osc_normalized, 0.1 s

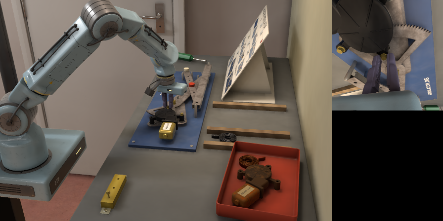R 473 328 56, 0 0 -100, -97 25 0, 12. Base. Camera 768 -1007 727, -19 87 -46, 98 20 -4

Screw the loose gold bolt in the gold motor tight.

[-0.002, -0.003, -0.001, -0.001, 0.000, 0.262, 0.66, 0.000, 0.000, 0.000]
